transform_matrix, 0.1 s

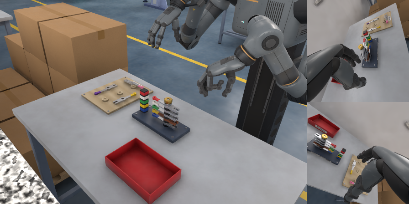R 457 -190 253, 0 0 -100, 100 0 0, 96, tips 17 -13 122, 29 106 123, 6 107 125, -18 107 121. L 522 137 199, -1 1 -100, -66 75 1, 43, tips 18 -20 123, 26 -79 125, 6 -80 124, -13 -40 66. Base. Camera 1122 575 619, -52 -66 -55, -79 61 2
right matrix: 0.000 1.000 -0.001 0.457 1.000 0.000 -0.001 -0.190 -0.001 -0.001 -1.000 0.253; gripper: 0.096; thumb: 0.017 -0.013 0.122; index: 0.029 0.106 0.123; middle: 0.006 0.107 0.125; ring: -0.018 0.107 0.121
left matrix: -0.749 -0.663 -0.005 0.522 -0.663 0.749 0.011 0.137 -0.003 0.011 -1.000 0.199; gripper: 0.043; thumb: 0.018 -0.020 0.123; index: 0.026 -0.079 0.125; middle: 0.006 -0.080 0.124; ring: -0.013 -0.040 0.066
base: 0.000 0.000 0.000

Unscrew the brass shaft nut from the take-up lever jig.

right matrix: 0.000 1.000 -0.001 0.457 1.000 0.000 0.000 -0.191 0.000 -0.001 -1.000 0.253
left matrix: -0.906 -0.423 -0.002 0.548 -0.423 0.906 -0.001 0.092 0.002 0.000 -1.000 0.199; gripper: 0.047; thumb: 0.017 -0.014 0.123; index: 0.026 -0.079 0.124; middle: 0.006 -0.080 0.125; ring: -0.013 -0.040 0.067
base: 0.000 0.000 -0.001
